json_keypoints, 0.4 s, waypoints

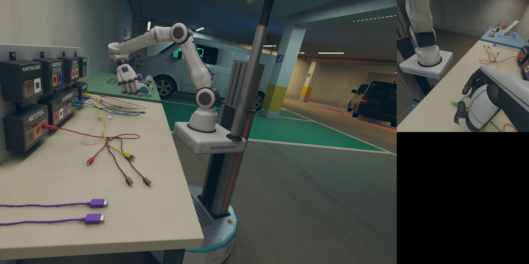R 356 -281 953, -47 -1 -88, 11 99 -7, 10, tips 24 44 154, 25 89 157, 9 62 105, -14 57 94, -30 55 85. Base. Camera 681 969 1210, -50 -81 -31, -86 47 18
{"arm": {"points": [412.5, -279.9, 1058.7, 354.6, -296.1, 953.7, 358.0, -266.0, 951.6], "thumb": [24.5, 44.1, 154.5], "index": [24.9, 89.4, 156.9], "middle": [9.0, 62.0, 105.1], "ring": [-13.9, 57.3, 94.0], "little": [-30.3, 55.1, 84.8]}, "base": [0.0, 0.0, 0.000]}

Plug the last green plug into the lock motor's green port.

{"arm": {"points": [418.3, -288.8, 1006.3, 353.4, -297.7, 904.7, 356.7, -268.0, 904.3], "thumb": [24.5, 44.2, 154.5], "index": [24.9, 89.5, 156.8], "middle": [9.0, 62.1, 104.5], "ring": [-14.0, 57.5, 94.1], "little": [-30.0, 55.0, 84.7]}, "base": [0.0, 0.2, 0.000]}
